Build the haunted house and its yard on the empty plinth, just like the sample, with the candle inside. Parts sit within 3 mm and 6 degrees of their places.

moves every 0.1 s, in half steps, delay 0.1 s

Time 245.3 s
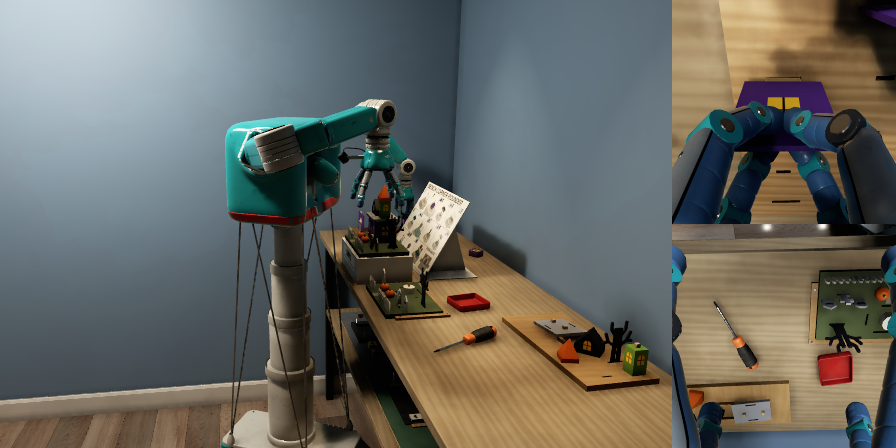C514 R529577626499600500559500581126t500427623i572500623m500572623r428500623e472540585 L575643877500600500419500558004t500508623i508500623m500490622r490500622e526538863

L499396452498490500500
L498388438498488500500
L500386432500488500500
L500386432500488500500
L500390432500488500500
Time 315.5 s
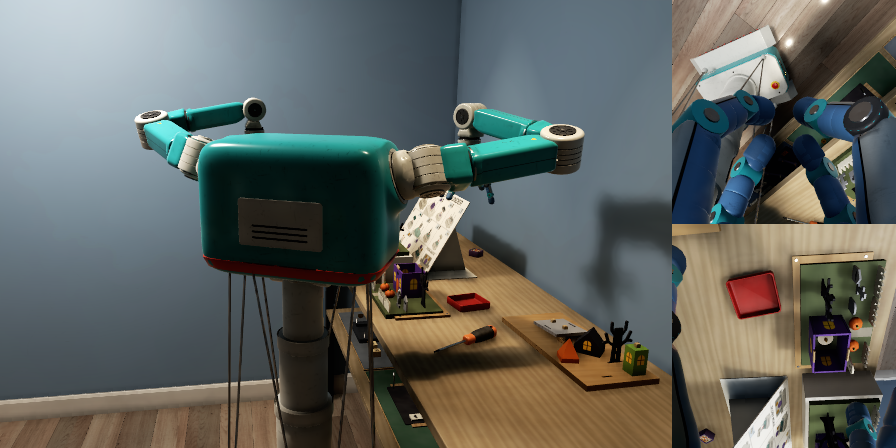C514 R591579646500600499421500562126t500427623i597500608m500572623r403500608e630540589 L443577699500600500494500600020t500517623i517500623m500483623r483500623e375537678

R499498504
hold
hold
hold
L499498497
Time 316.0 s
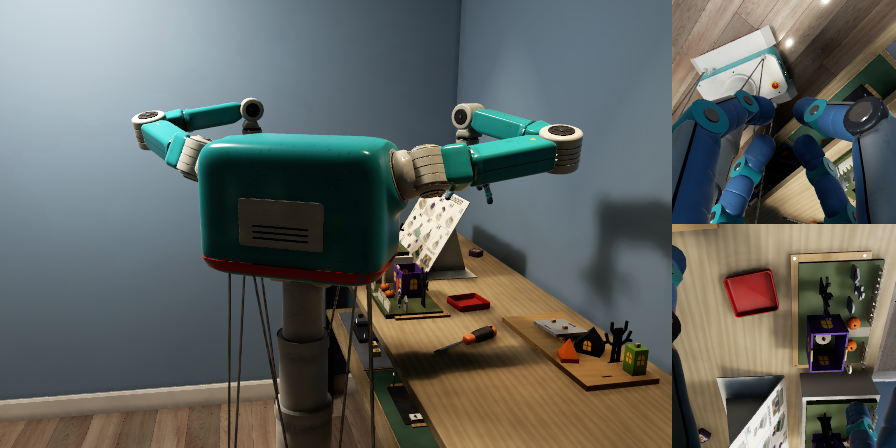C514 R590580649500600499420500560126t500427623i597500608m500572623r403500608e629540590 L441577698500600500492500600020t500517623i517500623m500483623r483500623e373537676

hold
hold
hold
R502498494t500501500m500499500 B500500500
R516508483500504500500t500509500m500491500
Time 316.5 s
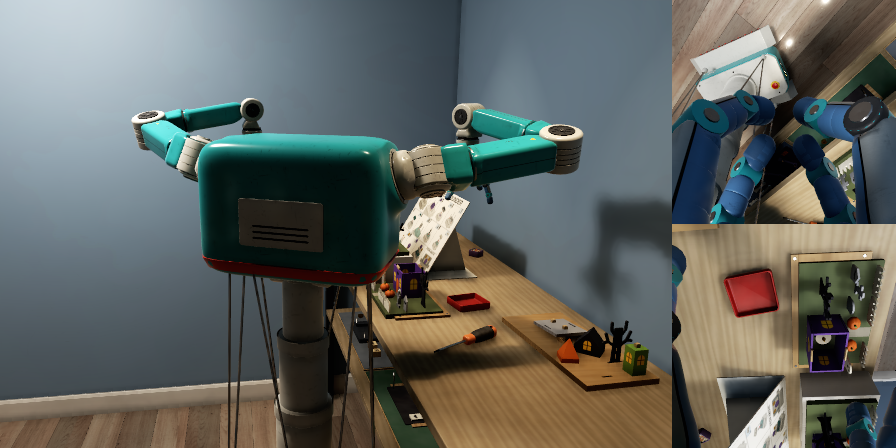C514 R590580649500600499420500560126t500427623i597500608m500572623r403500608e629540590 L441577698500600500492500600020t500517623i517500623m500483623r483500623e373537676

R536522471500510500500t500512500m500488500
R555534449500514500500t500511500m500489500
R569540431502518501500t500508499m500490499
R581548425502520501500t500506500m500489500
R584552427501520498500t500505500m500489500
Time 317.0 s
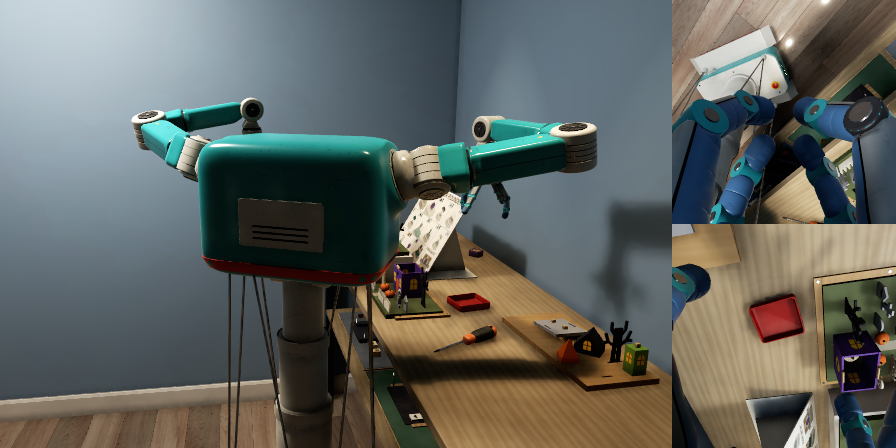C514 R604588636499600500428500569102t500442623i597500608m500557623r403500608e631537573 L441577698500600500492500600020t500517623i517500623m500483623r483500623e373537676

R586552427501522498500t500506500m500488500
R585550425500522500500t500507500m500489500
R584550422500522500500t500508500m500489500
R586552423500522500500t500508500m500488500
R586552427501520498500t500508500m500488500
